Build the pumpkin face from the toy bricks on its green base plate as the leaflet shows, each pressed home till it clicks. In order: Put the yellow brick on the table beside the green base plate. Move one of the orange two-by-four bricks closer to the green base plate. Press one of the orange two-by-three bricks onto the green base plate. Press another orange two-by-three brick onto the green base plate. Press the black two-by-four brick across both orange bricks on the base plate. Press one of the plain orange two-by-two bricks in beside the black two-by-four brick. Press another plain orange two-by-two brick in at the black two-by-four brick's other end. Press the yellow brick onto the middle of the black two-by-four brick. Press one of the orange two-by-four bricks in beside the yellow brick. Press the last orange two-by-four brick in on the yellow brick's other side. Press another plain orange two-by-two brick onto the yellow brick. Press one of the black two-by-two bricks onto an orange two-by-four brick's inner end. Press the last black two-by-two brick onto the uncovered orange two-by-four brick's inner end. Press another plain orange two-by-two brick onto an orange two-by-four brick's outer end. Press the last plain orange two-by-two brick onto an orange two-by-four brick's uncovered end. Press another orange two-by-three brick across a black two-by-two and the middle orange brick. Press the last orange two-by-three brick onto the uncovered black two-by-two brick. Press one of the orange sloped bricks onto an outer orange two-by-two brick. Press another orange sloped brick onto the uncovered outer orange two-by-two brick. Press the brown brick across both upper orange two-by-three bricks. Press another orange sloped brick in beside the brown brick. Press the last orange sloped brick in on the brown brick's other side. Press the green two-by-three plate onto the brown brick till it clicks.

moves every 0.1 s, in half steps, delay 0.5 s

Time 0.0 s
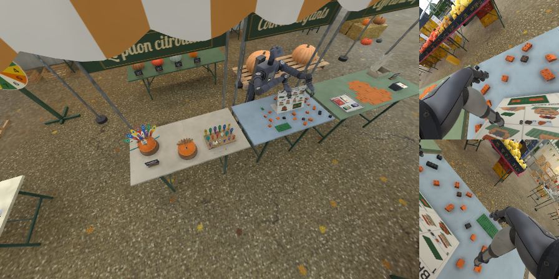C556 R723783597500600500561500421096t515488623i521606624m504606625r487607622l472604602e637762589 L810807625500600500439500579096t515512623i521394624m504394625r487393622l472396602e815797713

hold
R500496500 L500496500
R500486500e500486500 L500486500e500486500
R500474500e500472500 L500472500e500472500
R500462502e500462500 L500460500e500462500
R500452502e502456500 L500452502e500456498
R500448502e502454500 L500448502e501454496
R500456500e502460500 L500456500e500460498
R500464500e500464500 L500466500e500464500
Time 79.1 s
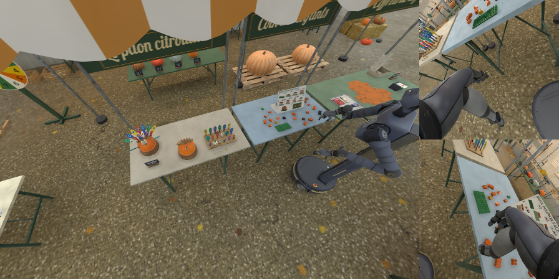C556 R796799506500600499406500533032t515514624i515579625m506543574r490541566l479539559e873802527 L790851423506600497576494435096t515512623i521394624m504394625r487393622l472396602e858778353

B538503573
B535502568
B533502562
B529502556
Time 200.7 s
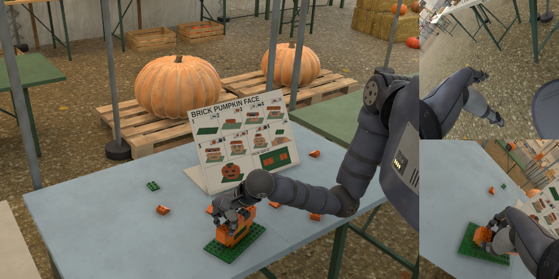C528 R511698486501600499432501574019t514522625i517567626m507545563r490542556l478542551e596683497 L597721379506600503598494517096t515512623i521394624m504394625r487393622l472396602e694648387

R522510625500446500500r500500503l500500503
R528510617499446502500m500500503r500500502l500500502
R534510611499446502500m500500502r500500502
R540512608500446500500r500500502
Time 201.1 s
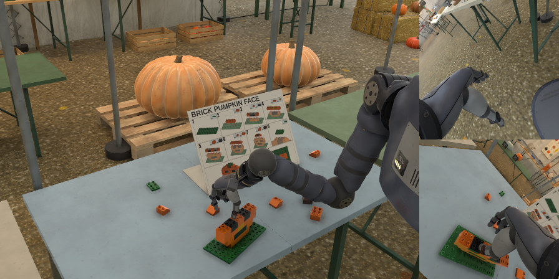C528 R512691502501600499418501557033t515514624i515579626m507544569r490541561l478540555e597682515 L597721378506600503598494517096t515512623i521394624m504394625r487393622l472396602e694647386

R550514599500446500500l501500501
R559514591498446499500r500499501
R570514580498446499500r500499501l500499501e576438552
R576514573499444502500e570446535
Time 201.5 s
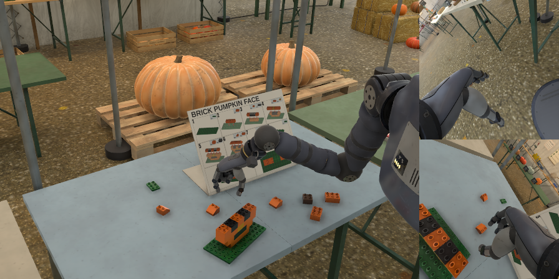C528 R517693528501600500402501521033t515514624i515580625m506544574r490541564l478540558e613674540 L597721379506600503598494517096t515512623i521394624m504394625r487393622l472396602e694647386

R586514560499444502500e567454519
R595512547500446500500
R602514530500446500500
R607514519500444500500
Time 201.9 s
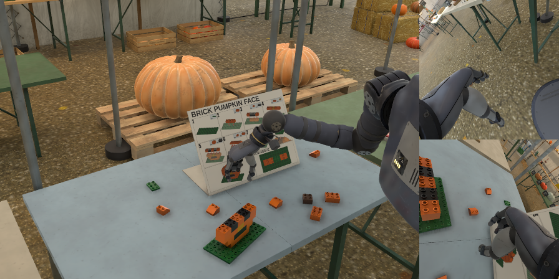C528 R527695546501600500401501486033t515514624i515580625m506544574r490541566l479540559e626664553 L597721379506600503598494517096t515512623i521394624m504394625r487393622l472396602e694648386

R612514505500444500500
R614514493499444497500
R618516482499444497500e556488470
R620514474500444500500e553508450
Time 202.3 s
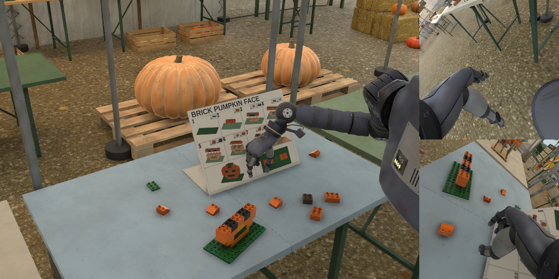C528 R549698559500600500417500445033t515514624i515580625m506544574r490540566l478539560e644652558 L597721379506600503598494517096t515512623i521394624m504394625r487393622l472396602e694647386

R620516466500448500500e550522432
R615516459499450497500e550510436
R603516459499458497500
R587516464499466497500
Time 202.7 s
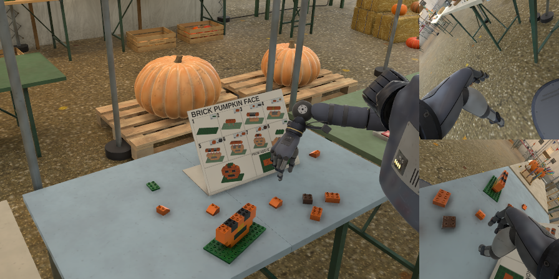C528 R570701559500600500441500419033t515514624i515580625m506544574r490540566l478539560e653647556 L597721379506600503598494517096t515512623i521394624m504394625r487393622l472396602e694648386

R564520472499478497500
R542522482499490497500
R521516491
R506508497500498500500
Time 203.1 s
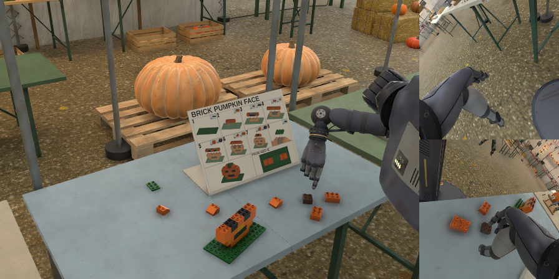C528 R597704552499600500477500403033t515514624i515580625m506544574r490540566l478539560e668648542 L597721379506600503598494517096t515512623i521394624m504394625r487393622l472396602e694647387

hold
R500500500
R500500500t500504501i500496500
R498512499t500505501i500495500
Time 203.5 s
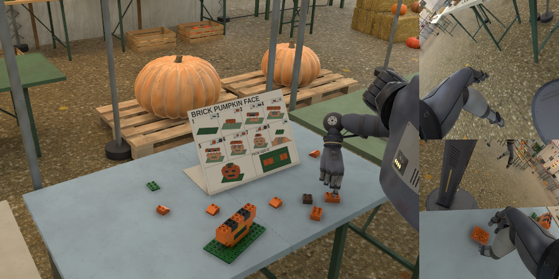C528 R607708548500600500487500401033t515514624i515580625m506544574r490540566l478539560e673645538 L597721379506600503598494517096t515512623i521394624m504394625r487393622l472396602e694647387

R496526500t500505500i500495500
R496530500t500505500i500495500
R497526501t500505500i500495500
R500516500i500495500
Rt500505500i500494500
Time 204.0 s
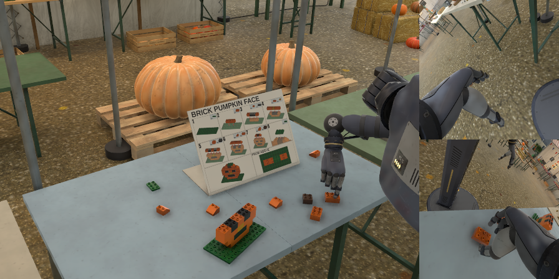C528 R607708548500600500488500401032t515514624i515579626m506544574r490540566l478539560e673645537 L597721379506600503598494517096t515512623i521394624m504394625r487393622l472396602e694647387

R500502500t500505500i500494500
Rt500505500i500494500
R500500500t500507498i501492498
Rt501521494i503479493m500500497r500500497l501501498
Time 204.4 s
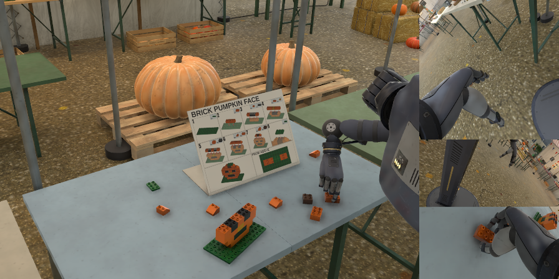C528 R606714548500600500488500401021t515522625i515572626m506544574r490540566l478539560e672647537 L597721379506600503598494517096t515512623i521394624m504394625r487393622l472396602e694647387

Rt503533487i505468486
R500496500t504536485i506466484m500500497r500500497l501501497
R500472500t504537485i505465484m500500497r500500497
R495448497t504536485m500500497r500500497l500500498
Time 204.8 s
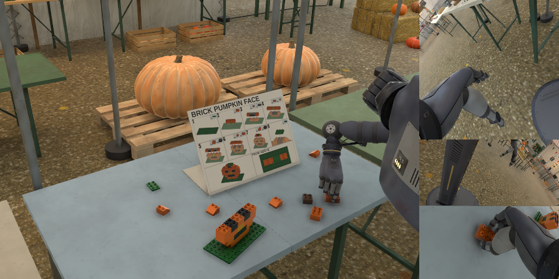C528 R606714548500600500488500401016t515525625i515568626m506544574r490540566l478539560e672647537 L597721379506600503598494517096t515512623i521394624m504394625r487393622l472396602e694647387

R465438480i506465484m500500497r500500497l500500498
R431442464498498499500m500500497r500500497l500500498
R404446451498494499500
R392450444500490500500m500500497r500501497l500501498
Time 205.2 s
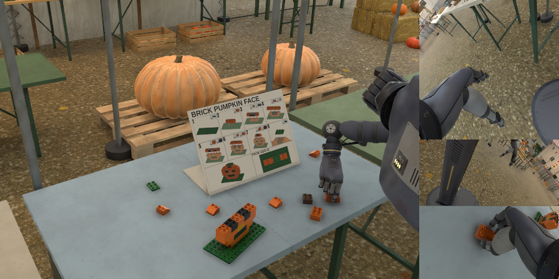C528 R606712548500600500488500401014t515526624i515566625m506544571r490540562l479540557e672646537 L597721379506600503598494517096t515512623i521394624m504394625r487393622l472396602e694647387

R385452440500482500500e398536567
R386454438500476500500t505536485m500500497l500501498
R384456437500468500500
R387462436497462501500m500501498r499501499l500501499
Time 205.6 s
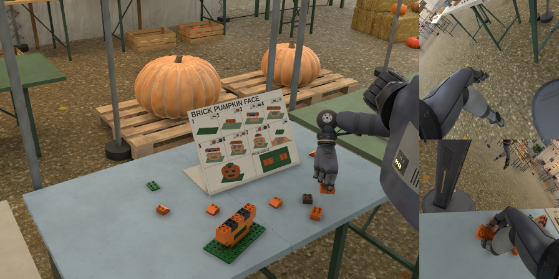C528 R594700541500600500490500401014t515527624i516566625m506544567r490540559l479540554e667647544 L597721379506600503598494517096t515512623i521394624m504394625r487393622l472396602e694647387

R396480437497458501500
R407498436499456502500e346502521
R415498439499456502500r500502499e353498505
R419488443497458501500e361496491
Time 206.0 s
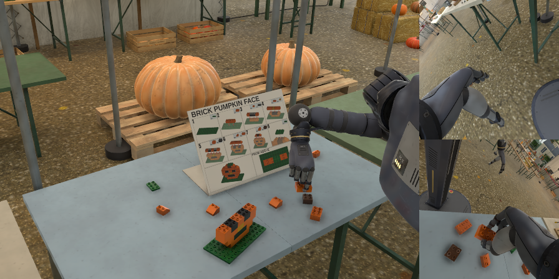C528 R570690528500600501507501400014t515527624i516566625m506544563r490541557l478541552e641653559 L597721379506600503598494517096t515512623i521394624m504394625r487393622l472396602e694647387

R421482449497458501500e370502470
R421482449499458502500e374498459
R424484448499462502500e382482461
R438500459499474502500e413478472
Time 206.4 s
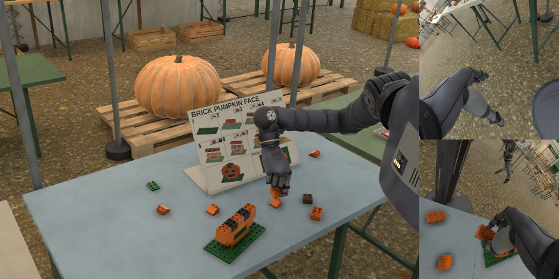C528 R550687515501600501538501407014t515527624i516566625m506545562r490542556l478542551e607652565 L597721379506600503598494517096t515512623i521394624m504394625r487393622l472396602e694648387

R460516473500484500500e447484480
R481516489e476492489
hold
R500500500
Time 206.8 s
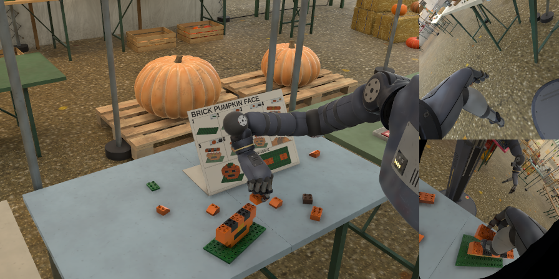C528 R535684505501600501561500421014t515527624i516566625m506545562r490543556l478542551e586652560 L597721379506600503598494517096t515512623i521394624m504394625r487393622l472396602e694647387

hold
hold
R495500502497494501500
R490502506497488501500e485490498
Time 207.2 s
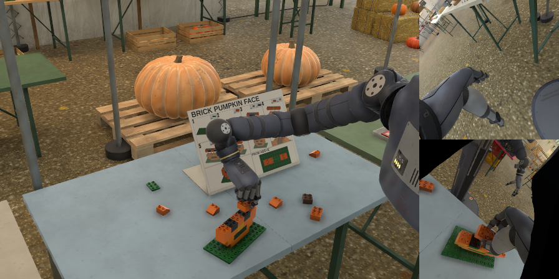C528 R528686500501600501569500427014t515527624i516566625m506545562r490543556l478542551e573648555 L597721379506600503598494517096t515512623i521394624m504394625r487393622l472396602e694647387

R487502507497484501500e480486498
R487502507500484500500e480486498
R491502504500490500500e486492497
R496500503500496500500
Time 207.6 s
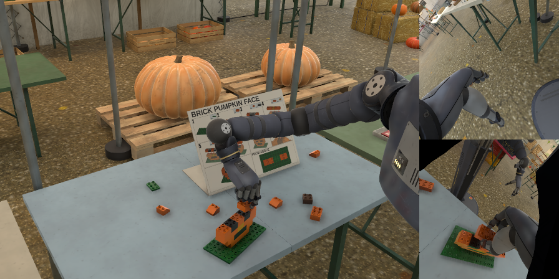C528 R528686500501600501569500427014t515527624i516566625m506545562r490543556l478542551e573648555 L597721379506600503598494517096t515512623i521394624m504394625r487393622l472396602e694647387

R500500500
hold
hold
R500504500
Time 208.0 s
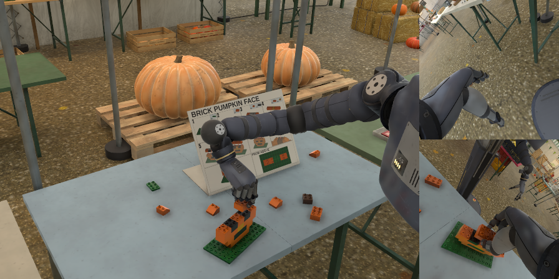C528 R525687501500600499576499435014t515527624i516566625m506545562r490543556l478542551e570646555 L597721379506600503598494517096t515512623i521394624m504394625r487393622l472396602e694648387

R501510503e500492504
R501518503e499488506
R499522502e499492506
R501520498
